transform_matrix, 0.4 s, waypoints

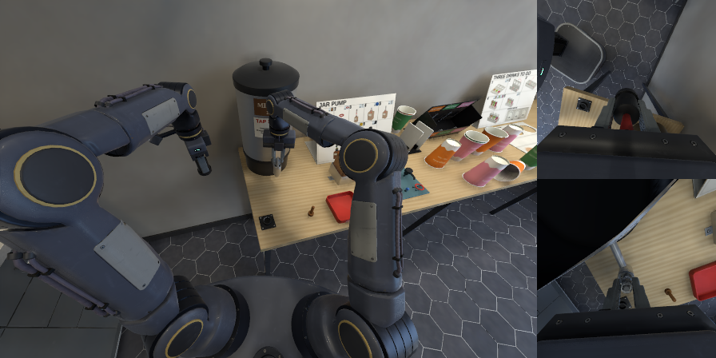R 567 -2 182, 0 -1 -100, 0 -100 1, 19. L 455 248 247, 0 0 -100, 84 54 0, 36. Base. Camera 50 5 672, 64 4 -77, 6 -100 0
right matrix: 1.000 -0.001 -0.002 0.567 -0.001 -1.000 -0.006 -0.002 -0.002 0.006 -1.000 0.182; gripper: 0.019
left matrix: -0.539 0.842 0.001 0.455 0.842 0.539 0.004 0.248 0.003 0.003 -1.000 0.247; gripper: 0.036
base: 0.000 0.000 0.000

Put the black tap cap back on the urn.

right matrix: 1.000 -0.001 -0.002 0.566 -0.001 -1.000 -0.005 -0.002 -0.002 0.005 -1.000 0.168; gripper: 0.012
left matrix: -0.539 0.842 0.001 0.455 0.842 0.539 0.006 0.248 0.004 0.003 -1.000 0.247; gripper: 0.027
